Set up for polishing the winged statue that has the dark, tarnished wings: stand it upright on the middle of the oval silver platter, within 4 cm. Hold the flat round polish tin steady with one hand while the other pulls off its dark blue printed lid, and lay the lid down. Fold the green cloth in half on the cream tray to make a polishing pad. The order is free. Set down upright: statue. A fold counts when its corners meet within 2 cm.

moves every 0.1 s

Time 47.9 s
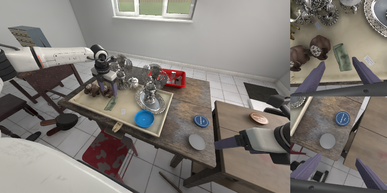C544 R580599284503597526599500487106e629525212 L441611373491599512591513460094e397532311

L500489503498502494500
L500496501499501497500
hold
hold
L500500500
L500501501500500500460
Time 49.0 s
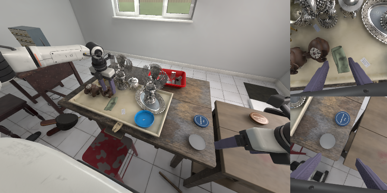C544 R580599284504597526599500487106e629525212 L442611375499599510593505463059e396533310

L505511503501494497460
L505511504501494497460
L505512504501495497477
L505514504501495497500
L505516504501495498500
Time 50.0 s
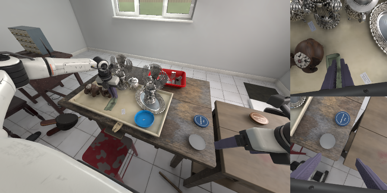C544 R580599284504597526599500487106e629525212 L447628379504599513597499477012e400539313

L500513501
L500511500e503500503
L500510500
L500508500
L500507500
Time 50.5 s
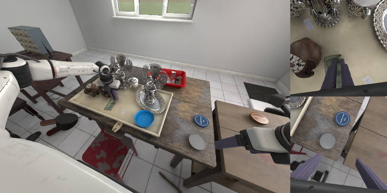C544 R580599284503597526599500487106e629525212 L447634379504599513597499477012e402540314

L500505500
L500501500
L500497500
L500491500
L499485499
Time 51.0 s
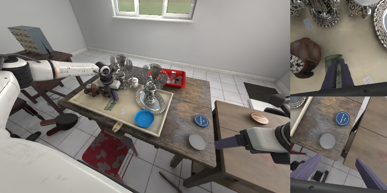C544 R580599284504597526599500487106e629525212 L447633379504599513597499477012e401540314

L499477497
L499470495
L497465493499500500500
L496462491
L495461491498501501540
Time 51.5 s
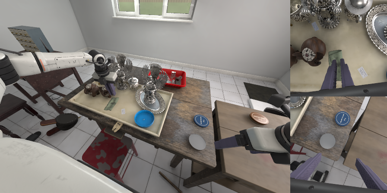C544 R580599284503597526599500487106e629525212 L446616376504599513597499477012e396534310

L495464491498503501540
L496471493498503500540
L496478495498503500540
L497486497499502501540
L500494499499501501540
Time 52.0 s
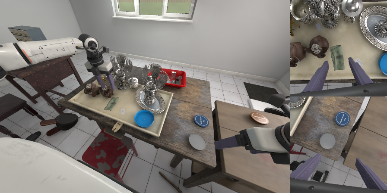C544 R580599284504597526599500487106e629525212 L443602373504599510596499472061e393531308

L500499499499501500528
L500501500500500500500
hold
hold
hold
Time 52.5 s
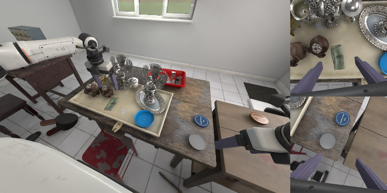C544 R580599284504597526599500487106e629525212 L443601373504599510596499472100e393531308

hold
hold
hold
hold
hold
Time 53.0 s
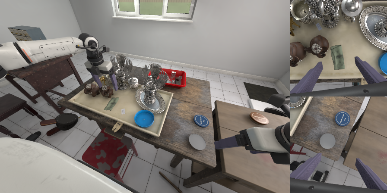C544 R580599284504597526599500487106e629525212 L443601373504599510596499472100e393531308

hold
hold
hold
hold
hold
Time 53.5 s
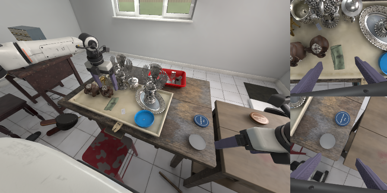C544 R580599284504597526599500487106e629525212 L443601373504599510596499472100e393531308

done
